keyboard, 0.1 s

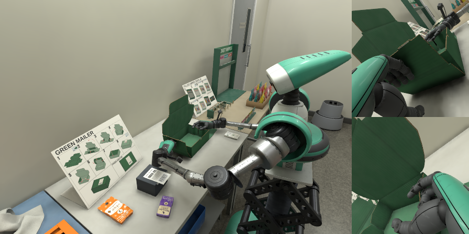R 146 686 1235, -58 6 -81, -82 -3 58, 29, tips 25 17 124, 18 78 126, 6 43 73, -10 41 65, -22 39 59. L -24 685 958, 16 81 56, -22 58 -78, 50, tips 15 -15 124, 21 -79 125, 4 -79 125, -13 -80 122, -27 -82 109. Base. Camera 758, 0 43 90, 100 1 0

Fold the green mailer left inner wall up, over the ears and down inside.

R> z6 L> d7 r5 w13 e3
